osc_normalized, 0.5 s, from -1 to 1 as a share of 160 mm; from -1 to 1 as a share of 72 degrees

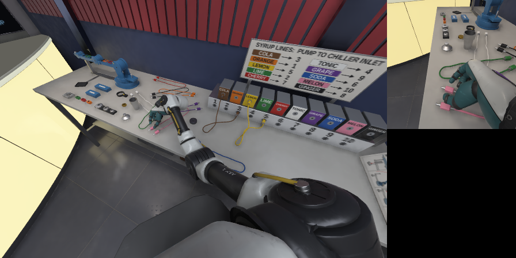R 628 -40 47, -17 55 -82, 95 30 0, 16, tips 15 25 124, 15 69 125, 7 43 74, -10 40 66, -22 39 60. Base. Head -25 48. Camera 80 -35 600, 58 -28 -76, -42 -91 1

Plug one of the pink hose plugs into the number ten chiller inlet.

[0.056, 0.008, -0.109, 0.000, 0.000, 0.000, 0.67, 0.000, 0.000, 0.000, 0.000, 0.000, 0.000, 0.000, 0.000, 0.000, 0.000, 0.000, 0.000, 0.000, 0.000, 0.000, 0.000, 0.000, 0.000, 0.000, 0.000]
